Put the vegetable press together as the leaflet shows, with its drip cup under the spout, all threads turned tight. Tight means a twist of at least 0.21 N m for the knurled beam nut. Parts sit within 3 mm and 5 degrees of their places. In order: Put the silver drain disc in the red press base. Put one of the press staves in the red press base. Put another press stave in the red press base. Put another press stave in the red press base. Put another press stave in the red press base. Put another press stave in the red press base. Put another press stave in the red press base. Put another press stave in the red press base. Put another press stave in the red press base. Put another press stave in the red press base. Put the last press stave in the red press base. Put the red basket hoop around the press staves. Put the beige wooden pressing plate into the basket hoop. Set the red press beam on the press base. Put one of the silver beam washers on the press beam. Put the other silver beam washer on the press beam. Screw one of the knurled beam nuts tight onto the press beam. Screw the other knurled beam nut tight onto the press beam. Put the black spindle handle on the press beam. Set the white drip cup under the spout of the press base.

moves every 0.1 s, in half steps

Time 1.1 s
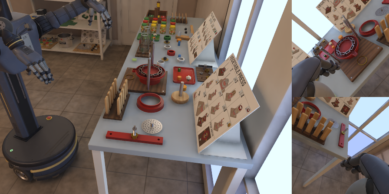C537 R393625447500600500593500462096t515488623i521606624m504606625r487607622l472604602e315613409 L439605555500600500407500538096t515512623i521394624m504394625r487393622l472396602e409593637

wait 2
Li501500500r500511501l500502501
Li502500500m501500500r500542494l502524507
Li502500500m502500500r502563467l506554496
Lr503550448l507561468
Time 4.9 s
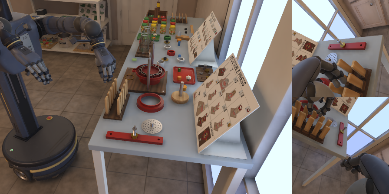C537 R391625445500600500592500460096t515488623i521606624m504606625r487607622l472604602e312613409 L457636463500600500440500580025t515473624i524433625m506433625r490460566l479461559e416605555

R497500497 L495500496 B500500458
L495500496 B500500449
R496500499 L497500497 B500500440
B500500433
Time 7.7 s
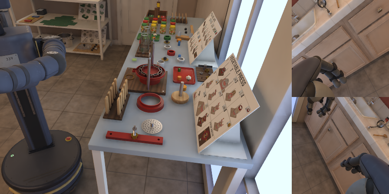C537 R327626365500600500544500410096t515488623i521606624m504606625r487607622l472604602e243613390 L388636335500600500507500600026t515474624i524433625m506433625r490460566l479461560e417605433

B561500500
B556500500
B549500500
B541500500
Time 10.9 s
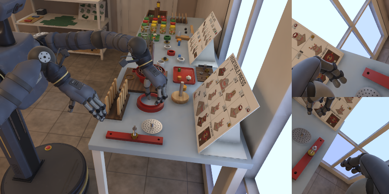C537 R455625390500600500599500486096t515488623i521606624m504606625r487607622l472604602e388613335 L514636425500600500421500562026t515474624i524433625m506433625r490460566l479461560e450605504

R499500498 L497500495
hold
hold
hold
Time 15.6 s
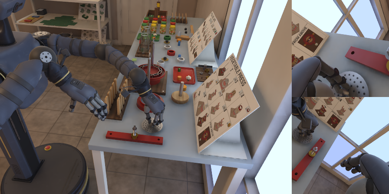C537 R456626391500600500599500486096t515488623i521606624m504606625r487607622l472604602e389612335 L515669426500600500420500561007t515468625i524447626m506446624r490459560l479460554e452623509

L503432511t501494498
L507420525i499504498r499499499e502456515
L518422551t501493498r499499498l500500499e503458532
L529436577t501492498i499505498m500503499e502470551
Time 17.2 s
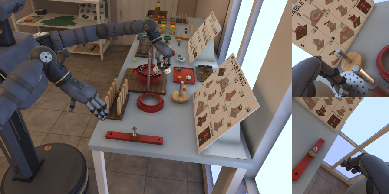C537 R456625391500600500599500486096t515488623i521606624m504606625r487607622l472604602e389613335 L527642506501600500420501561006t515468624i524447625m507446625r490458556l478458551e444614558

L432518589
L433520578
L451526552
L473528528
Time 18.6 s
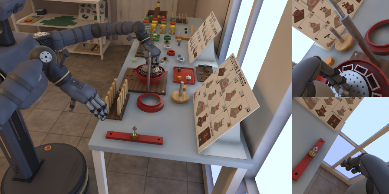C537 R456625391500600500599500486096t515488623i521606624m504606625r487607622l472604602e389613335 L515650521500600500421500561006t515468624i524448625m506446625r490458556l478458551e431620578

L500510500
L500510500
L500510500
L499510502t502493498i498505498m499502499r500499499
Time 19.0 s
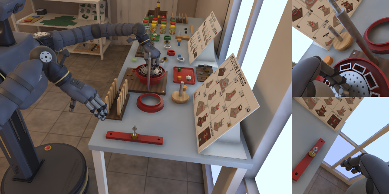C537 R456625391500600500599500486096t515488623i521606624m504606625r487607622l472604602e389613335 L515652521500600500420500561006t515468624i524448625m506446625r490458556l478458551e431621578

L499510502
L498510499e496498505
L498510499
L500506500
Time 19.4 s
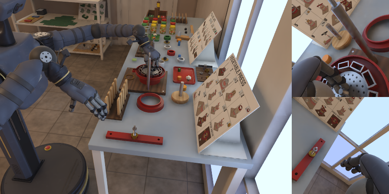C537 R456625391500600500599500486096t515488623i521606624m504606625r487607622l472604602e389613335 L515655521500600500420501561006t515468624i523447625m506446625r490457556l478458551e430621579

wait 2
Lt501494499i499504499m500501500
L500500500t500498500i500501500
Lt500501500i500499500m500499500
L500500500t500502500i500498500m500498500
Lt500503500i500497500m500496500
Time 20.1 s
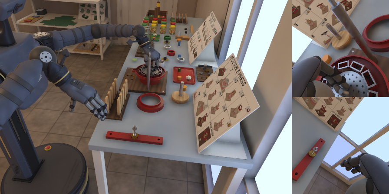C537 R456625391500600500599500486096t515488623i521606624m504606625r487607622l472604602e389613335 L515655521500600500420500561010t515470624i524446626m506445625r490457556l478458551e430621578

L500496500t500504500i500496500m500495500
L496476499500498500500t500509500i500487500m500490501r500502504l501502503
L487458494502496499500t500503500i500492500m500494501r500501503l500501502
L451460475510486493500t500498500r500502507l500502505
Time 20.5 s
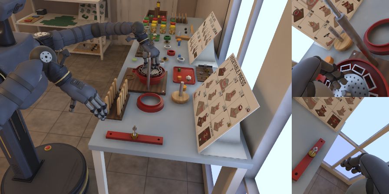C537 R456625391500600500599500486096t515488623i521606624m504606625r487607622l472604602e389613335 L512649520501600502419500558025t515476624i524436626m506436626r490458559l478459553e430620579

L413470456520476487500t500495500m501500500r500500504
L395476438527470485500r500500504
L400478423529466486500r500500502l500500502
L418480403531466488500m500499500r500500502e559450428
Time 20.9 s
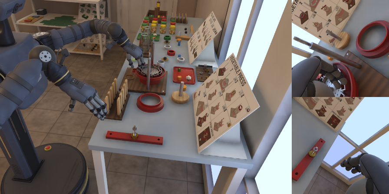C537 R455625391500600500599500486096t515488623i521606624m504606625r487607622l472604602e389613335 L491644506510597522407501538020t515471624i524436625m507436626r490459564l478461557e430614579

L439482388532466491500l501500502
L458484379531468492500r500500502
L469490385528470496500r500501501e564436339
L483512424520480497500r500501501l500500501e529440386
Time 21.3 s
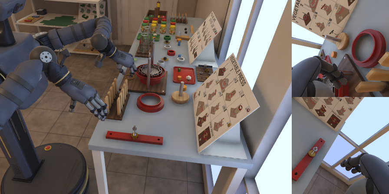C537 R456625390500600500599500486096t515488623i521606624m504606625r487607622l472604602e389613335 L483641483507589544401500516021t515471624i524436625m506435626r490459566l479461559e446602549

L491530468509492498500e507468446
L495526494502498501500e503494484
L500510500e502500494
Le501500498
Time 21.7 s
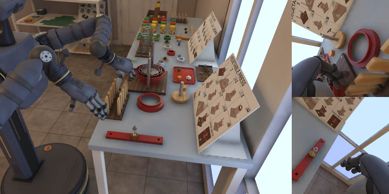C537 R456625391500600500599500486096t515488623i521606624m504606625r487607622l472604602e389613335 L482646481506588546401500514021t515471624i524436625m506435626r490460566l478461560e447598542

hold
hold
hold
L501514504
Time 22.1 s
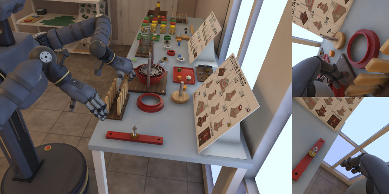C537 R456625391500600500599500486096t515488623i521606624m504606625r487607622l472604602e389613335 L482646481506588546401500514021t515471624i524436625m506435626r490460566l478461560e447598542

L501528502
L500534500
L500532500t500496500i500504500m500505500
L499520502t500495500i500505500m500506500
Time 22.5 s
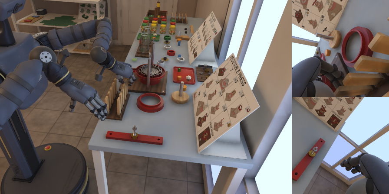C537 R456625391500600500599500486096t515488623i521606624m504606625r487607622l472604602e389613335 L482653481506588547401500514017t515469624i524438626m506438626r490460566l479461560e448601542

Lt500495500i500506500m500506500
Lt500495500i500506500m500506500
Lt500496500i500506500m500506500
Lt500501500i500506500m500506500
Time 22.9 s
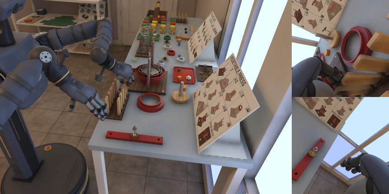C537 R456625391500600500599500486096t515488623i521606624m504606625r487607622l472604602e389613335 L482653481506588546401500514008t515466625i524443626m506444626r490460566l479461560e448602543

L500500500t501496499i500502499m500502499
Lt501490497i499502498m500502498r500500498l500500498
Lt502484495i499503498m499503497r500500497l501500497
Lt501486496r500500497
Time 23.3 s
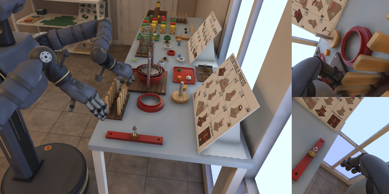C537 R456625391500600500599500486096t515488623i521606624m504606625r487607622l472604602e389613335 L482653481506588546401500514006t515464624i524444626m506444626r490460564l479461557e448602543

Li499507498m499506497r500500497l501499497
Lm500507497r500500497
Lr500500497l500500498
Lr500500497l500500498
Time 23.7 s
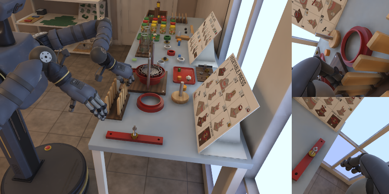C537 R456625391500600500599500486096t515488623i521606624m504606625r487607622l472604602e389613335 L482653481506588546401500514005t515465624i524444626m507444626r490460560l479460555e448602543

L500496500
L500480500m499506497r500499497l500499498
L501458502501504498500
L512440524501520498500
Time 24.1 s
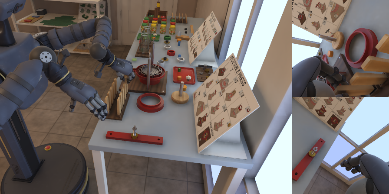C537 R456625391500600500599500486096t515488623i521606624m504606625r487607622l472604602e389613335 L483647482508588547402500517005t515465624i524444626m506444626r490459557l479459552e447600543

L524430547500536500500r499499499l500499499e464474581
L535426566500548500500e451484604
L539426574500556500500e443500610
L541430574499558502500r500499499l500500499e441512604
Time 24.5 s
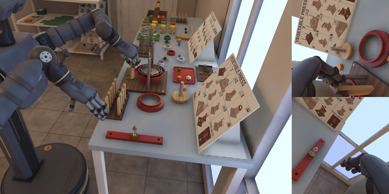C537 R456625391500600500599500486096t515488623i521606624m504606625r487607622l472604602e389613335 L491631496525588540415500552005t515465624i524444626m506444626r490458557l478458551e437597563

L541438574500558500500e443520588
L541454574500560500500e447526574
L541470574500560500500
L543484575500558500500
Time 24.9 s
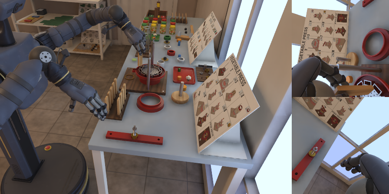C537 R455625391500600500599500486096t515488623i521606624m504606625r487607622l472604602e389613335 L500622511539588525446500584005t515465624i524444626m506444626r490458556l478458551e426602579

L544498577500558500500
L545510576501560498500
L543522575501560498500
L543528575500558500500
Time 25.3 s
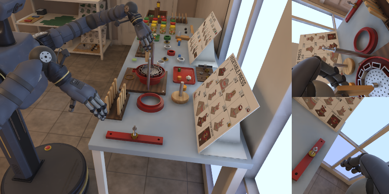C537 R456625391500600500599500486096t515488623i521606624m504606625r487607622l472604602e389613335 L510625528546588506487500599005t515465624i524444626m506444626r490458556l478458551e423609584

L542528569500554500500
L530530546501540498500
L516530525502522499500
L505518510502510499500
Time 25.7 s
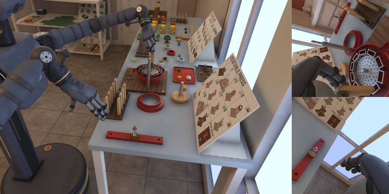C537 R456625391500600500599500486096t515488623i521606624m504606625r487607622l472604602e389613335 L516631536547588494512500599005t515465625i524444626m506444625r490458556l478458551e428613580

L499506502
hold
hold
L501506498497500503500
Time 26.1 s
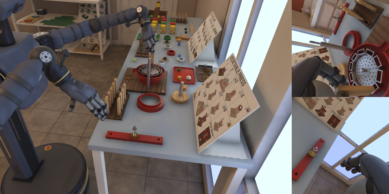C537 R456625391500600500599500486096t515488623i521606624m504606625r487607622l472604602e389613335 L516631536547588493513500599005t515465625i524444626m506444625r490458556l478458551e428613580

L503512497494502505500
L503516497
L501514498498500501500e499500502
L498516499
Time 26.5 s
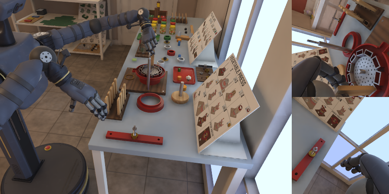C537 R456625391500600500599500486096t515488623i521606624m504606625r487607622l472604602e389613335 L516635536545589491514503599005t515465625i524444626m506444625r490458556l478458551e429614580

L498518499i498507497m500505498r500499500
L500518500
L500514500
hold
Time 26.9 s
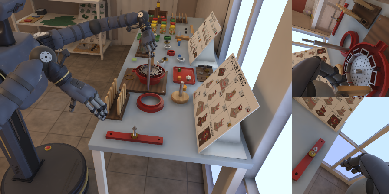C537 R456625391500600500599500486096t515488623i521606624m504606625r487607622l472604602e389613335 L516638535545589491514504599005t515465625i524445625m506444626r490457556l478458551e428616580

hold
L499502502
hold
Lt501491497i499505498m500504498
L500500500t500497499i500502499m500501499
Lt500501500i500499500m500499500
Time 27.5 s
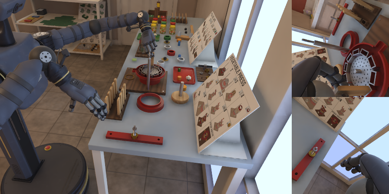C537 R456625391500600500599500486096t515488623i521606624m504606625r487607622l472604602e389613335 L516638536545589491514503599006t515465625i524444625m506444625r490457556l478458551e428616581

L501498498t500502500i500498500m500498500
L501496498500498500500t500503500i500497500m500497500
L500478500t500504500i500496500m500496500
L496456499t500502500i500495500m500495500r500501501l500501501
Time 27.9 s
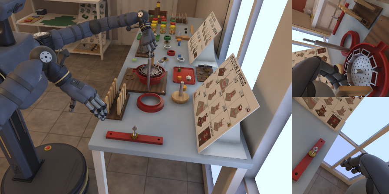C537 R456625391500600500599500486096t515488623i521606624m504606625r487607622l472604602e389613335 L516636536545589491513503599013t514469625i524441625m506441625r490457556l478458551e428615580

L483430493501492502500m500497500r500500503
L468412489501480504500t501501500i500496500m500497500r500502506l501502505e480460511
L447406480501470504500m500498500r500501503l501501504
L431412473500460506500r500503504l501502504
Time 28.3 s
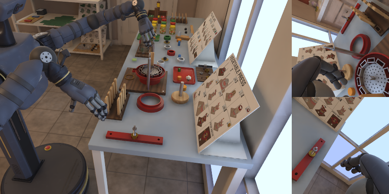C537 R456626391500600500599500486096t515488623i521606624m504606625r487607622l472604602e389613335 L509619533543590498499503600019t515470625i524436625m506436625r490459561l478460555e425608582

L425432464500452508500r500502504l500501504
L427456451499446510500
L434488439499444510500l500499503
L441516431497442510500r500499501
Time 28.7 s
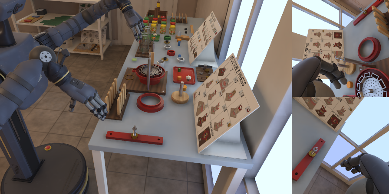C537 R455625391500600500599500486096t515488623i521606624m504606625r487607622l472604602e389613335 L493609524536593513461502592020t515470625i524436625m506436625r490461565l478461559e418602586

L447540426495442511500r500499501
L450554423493444510500e516480482
L454564422493444508500r500500501e527476470
L458572421494444507500e540476455
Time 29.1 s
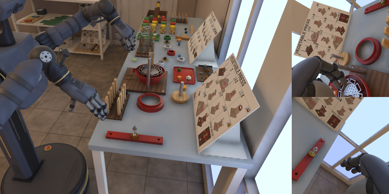C537 R456625391500600500599500486096t515488623i521606624m504606625r487607622l472604602e389613335 L482620507521595522426501567020t515471625i524436625m506436625r490460566l478461560e422598582

L460576422494444507500
L460576422492446506500
L463572427490448505500
L467566434491452504500
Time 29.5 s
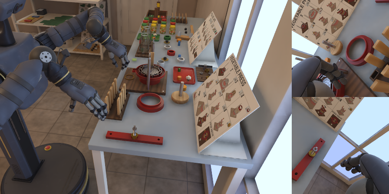C537 R456625391500600500599500486096t515488623i521606624m504606625r487607622l472604602e389613335 L473637491508597523405500532020t515471625i524436625m506436625r490460566l478461560e434595568

L475552451493464502500
L484536470498478501500
L491518487498490501500e510498480
Le499494496
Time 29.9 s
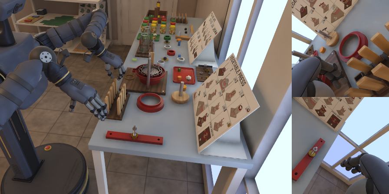C537 R456625391500600500599500486096t515488623i521606624m504606625r487607622l472604602e389613335 L469645483503598521401500514020t515471625i524436625m506436625r490460566l478461560e440595558

hold
hold
L498514501
L498530501
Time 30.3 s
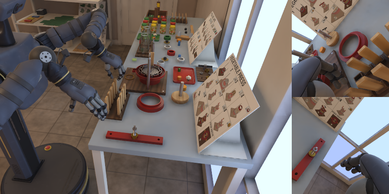C537 R456625391500600500599500486096t515488623i521606624m504606625r487607622l472604602e389613335 L468646483503598521401500514020t515471625i524436625m506436625r490460566l478461560e440595558

L498536501
L498532501t500495500i499504500m500504500
L499518502t500494500i499505500m500505500
L500506500i500505500m500505500
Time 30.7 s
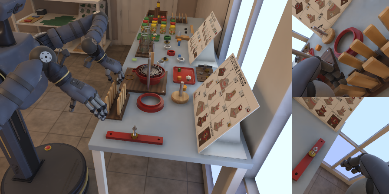C537 R456625391500600500599500486096t515488623i521606624m504606625r487607622l472604602e389613335 L468653483503598521401500514013t515467625i524439625m506439625r490460566l478461560e441598558

Lt500495500i500505500m500505500
Lt500495500i500505500m500505500
Lt499500500i500505500m500503500
Lt500495498i500502499m500502499
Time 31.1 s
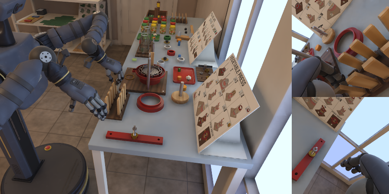C537 R456625391500600500599500486096t515488623i521606624m504606625r487607622l472604602e389613335 L468653483503598521401500514007t515465625i524443626m507443626r490460566l478461560e441598558

Lt501490496i499502498m499503497r500500498l501500498
Lt502485495i499503498m499505497r500500497
Lt501487496r500500497l501500497
Lt501489497i499506498r500500497
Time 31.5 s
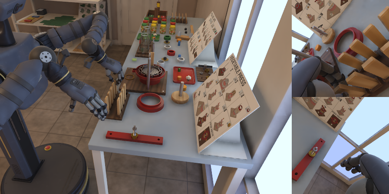C537 R456625391500600500599500486096t515488623i521606624m504606625r487607622l472604602e389613335 L468653483503598521401500514006t515463624i524442625m506443625r490460563l479460557e441598558

Lr500500497l501500498
L500496500r500500497l500500498
L500478500
L501456502t501489496r500500497l500500498
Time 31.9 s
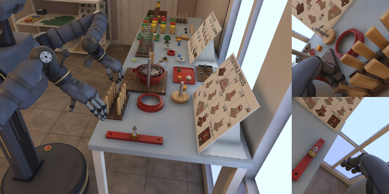C537 R456625391500600500599500486096t515488623i521606624m504606625r487607622l472604602e389613335 L468650483503598520401500514006t515463624i524442625m506443625r490460560l479460555e441597558

L511432512500494500500
L527416522500486500500r500499498l500499498e481462507
L547416539502478501500e481464509
L564420552502470501500e483472508
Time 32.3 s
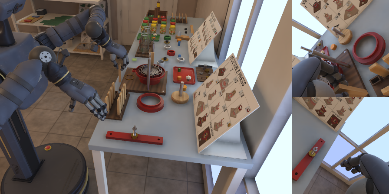C537 R455625391500600500599500486096t515488623i521606624m504606625r487607622l472604602e389613335 L476632490500598521400499501006t515463624i524442625m506443625r490459558l479459553e437591559

L570424560500466500500r499499499l500499498
L572426561500466500500
L573428563501466498500
L575432564502464499500r500499499
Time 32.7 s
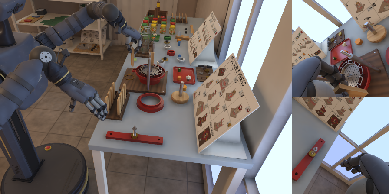C537 R456625391500600500599500486096t515488623i521606624m504606625r487607622l472604602e389613335 L492616503494598520403499475006t515463624i524442625m506443625r490459557l478459551e435586559

L578438567502462499500
L582444568501460498500e506476464
L585452573501460498500
L585460573502460499500
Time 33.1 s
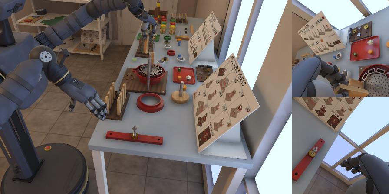C537 R456625391500600500599500486096t515488623i521606624m504606625r487607622l472604602e389613335 L509604519488598517415499447006t515463624i524442625m506443625r490458556l478459551e437582551

L582480568502462499500
L576500562503464497500
L557528548503474497500
L535552529502484499500
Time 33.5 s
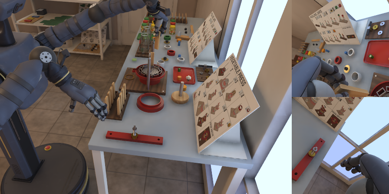C537 R456626390500600500599500486096t515488623i521606624m504606625r487607622l472604602e389613335 L523606531484598514430499429006t515463624i524442625m506443625r490458556l478459551e442584537

L518566516501492498500
L507572506e505526533
L501572502
L500572500
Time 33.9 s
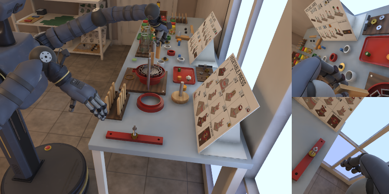C537 R456625391500600500599500486096t515488623i521606624m504606625r487607622l472604602e389613335 L525622532484598514431500427006t515463624i524442625m506443625r490458556l478459551e444590542

L499564498
L499552498t500490497r500499499
L500528500
hold
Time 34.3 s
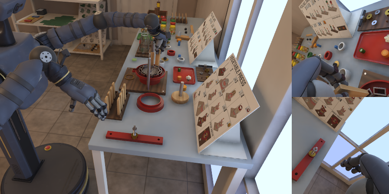C537 R456625391500600500599500486096t515488623i521606624m504606625r487607622l472604602e389613335 L525631532484598514431500427006t515463624i524442625m506443625r490457556l478459551e445595546

hold
hold
L500500500
L500502500502500499500
L499508496507504498500
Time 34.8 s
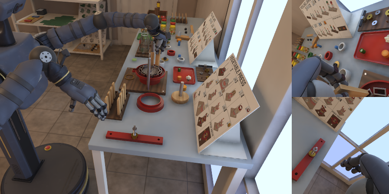C537 R456625391500600500599500486096t515488623i521606624m504606625r487607622l472604602e389613335 L525631532485598516431501428006t515463624i524443625m506443625r490457556l478459551e445595546

L499512496507504498500
L499514498
L500514500
L500516500
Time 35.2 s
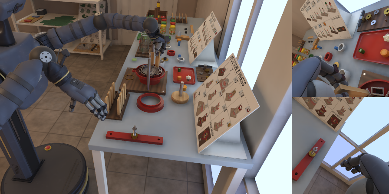C537 R456625391500600500599500486096t515488623i521606624m504606625r487607622l472604602e389613335 L525635531486597518430503429006t515463624i524443625m506443625r490457556l478459551e445597547

L500518500
L500516500
L500510500
hold
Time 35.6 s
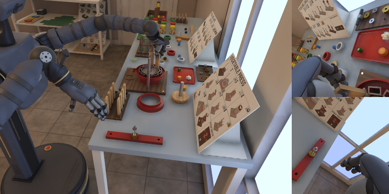C537 R456625391500600500599500486096t515488623i521606624m504606625r487607622l472604602e389613335 L525638531486597518430503429006t515463624i524443625m506443625r490457556l478459551e445598548

hold
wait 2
Lt500491497i499505498m500504498
Lt500497499i500502499m500502499
Lt500501500i500499500m500499500
